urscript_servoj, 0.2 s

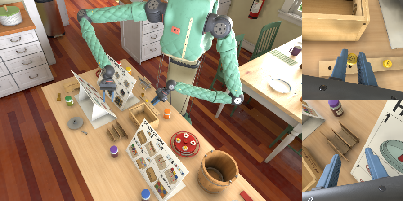R joints 61 73 -93 125 29 -37 -127, 653 -327 998, 61 29 -74, 42 -91 0, 46. L joints 12 33 -70 128 1 -63 -147, 419 -71 867, 46 -48 -75, -72 -70 1, 19. Torso joints 889. Base. Camera 1440 302 2053, -64 -25 -73, -41 91 5
servoj([1.0567, 1.2810, -1.6239, 2.1760, 0.5026, -0.6480, -2.2089]) # right
rq_move(149) # right
servoj([0.2061, 0.5793, -1.2149, 2.2284, 0.0216, -1.1030, -2.5629]) # left
rq_move(211) # left
set_torso([0.889])
set_base([0.000, 0.000, 0.0000])

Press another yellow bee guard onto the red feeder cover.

servoj([1.0575, 1.2819, -1.6238, 2.1767, 0.5040, -0.6481, -2.2097]) # right
servoj([0.1700, 0.6104, -1.1194, 2.2673, -0.0167, -1.1635, -2.4729]) # left
rq_move(255) # left
